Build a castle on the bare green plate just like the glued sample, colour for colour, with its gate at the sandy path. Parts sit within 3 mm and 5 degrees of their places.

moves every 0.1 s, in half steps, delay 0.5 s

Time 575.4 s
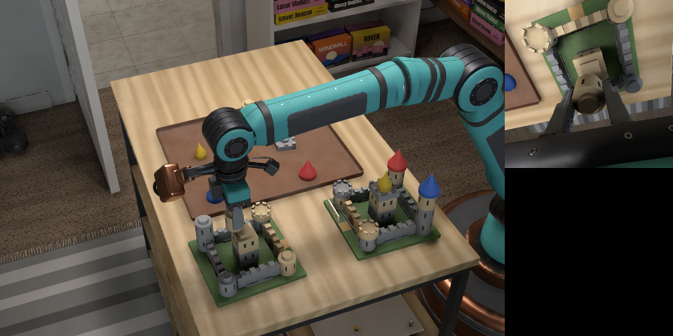C542 R480759494500600501530501405038

R499522494
hold
hold
hold
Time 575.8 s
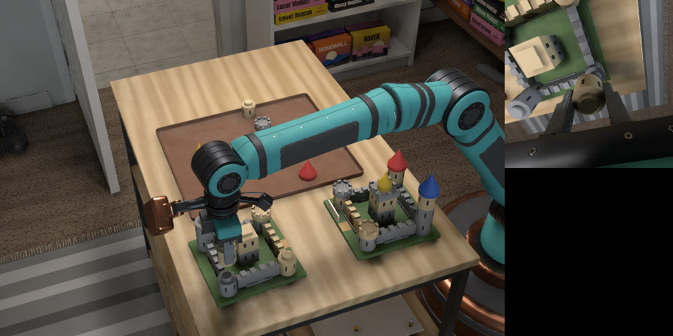C542 R476765477500600500527500404038

hold
hold
hold
R500498504
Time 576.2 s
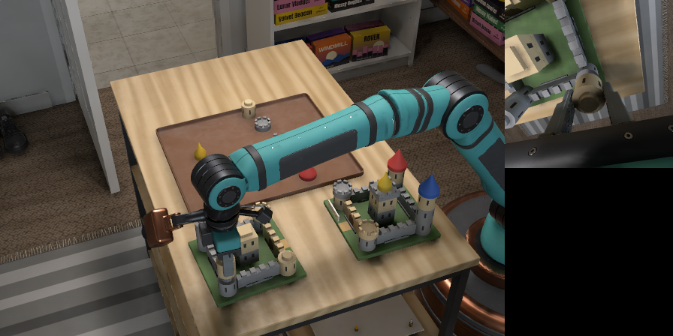C542 R476768476500600500527500404038

hold
hold
R502496504
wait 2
R503508503500494500500
R504520505500490500500
R504528505500488500500
R502526504
R502516504
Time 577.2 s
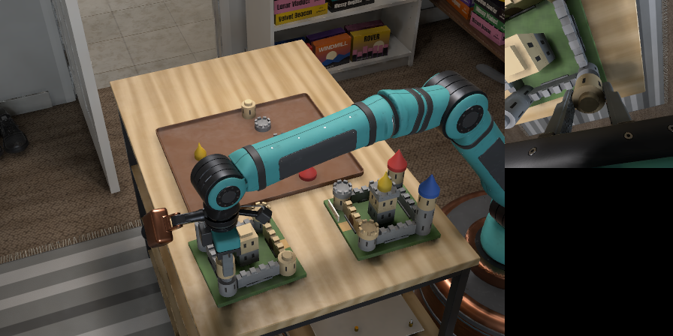C542 R476768476500600500527500404038

R501510502500498500514
hold
hold
hold
